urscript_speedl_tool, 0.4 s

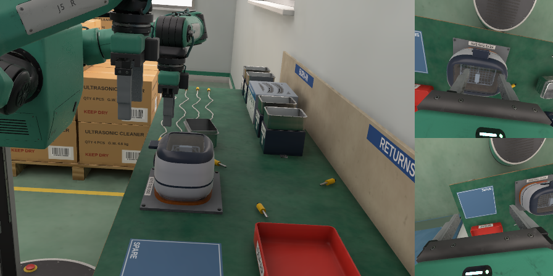R -120 196 728, 0 100 0, 0 0 100, 110. L -77 310 1037, 0 100 1, 0 -1 100, 62. Base. Camera 504, 2 33 94, 100 -7 0

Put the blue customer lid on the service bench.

speedl(in_tool([0.000, 0.000, 0.000, 0.00, 0.00, 0.00]), a=5) # right
rq_move(0) # right
speedl(in_tool([0.069, -0.032, 0.068, 0.00, 0.00, 0.00]), a=5) # left
rq_move(111) # left
set_base([0.000, 0.000, 0.002])
